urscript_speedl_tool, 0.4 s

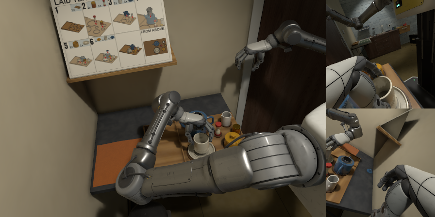R 339 632 946, -24 97 3, -96 -24 13, 55, tips 13 15 134, 25 86 135, 7 87 136, -11 87 131. L 83 771 628, 21 93 -32, -98 17 -14, 59, tips 12 -11 134, 26 -86 135, 7 -88 135, -11 -47 60. Base. Camera 1744, -7 67 74, 99 11 0

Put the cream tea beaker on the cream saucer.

speedl(in_tool([0.000, 0.000, 0.000, 0.00, 0.00, 0.00]), a=5) # right
rq_move(120) # right
set_thumb([0.000, 0.000, 0.000]) # right
set_index([0.000, 0.000, 0.000]) # right
set_middle([0.000, 0.000, 0.000]) # right
set_ring([0.000, 0.000, 0.000]) # right
speedl(in_tool([0.002, 0.003, 0.002, 0.00, 0.00, 0.00]), a=5) # left
rq_move(145) # left
set_thumb([-0.003, 0.000, -0.001]) # left
set_index([0.000, 0.000, 0.000]) # left
set_middle([0.000, 0.000, 0.000]) # left
set_ring([0.000, 0.000, 0.000]) # left
set_base([0.000, 0.000, 0.000])
